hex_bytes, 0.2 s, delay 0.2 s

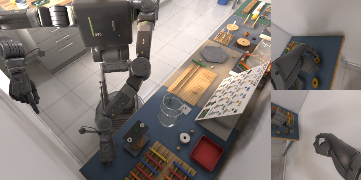R -433 581 387, 6 98 -17, 30 -17 -94, 0, tips 32 78 95, 29 110 122, 6 40 64, -10 37 59, -22 37 54. L -159 878 237, 1 100 0, -12 0 99, 19, tips 15 -28 124, 24 -63 125, 6 -62 124, -10 -43 57, -22 -41 52. Base. Camera 893, -1 79 61, 100 2 0

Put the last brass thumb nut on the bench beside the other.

800800800800800800FFF8008008008008008008008008008008008008008008008008008008008008008B280791282880D6BF82780172283380184192782184C873800800800
